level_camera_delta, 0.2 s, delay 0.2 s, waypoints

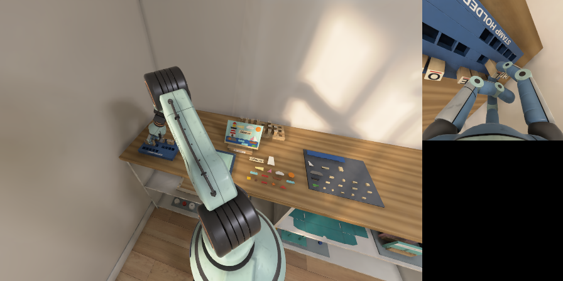R -342 667 645, -43 90 1, -90 -43 11, 26, tips 0 28 102, 16 7 150, -15 8 150. Base. Head -73 46. Camera 728, 0 72 70, 100 0 0

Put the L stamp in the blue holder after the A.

R500510500500500500485t500500499i495500499m505499498 B501500500 E505497
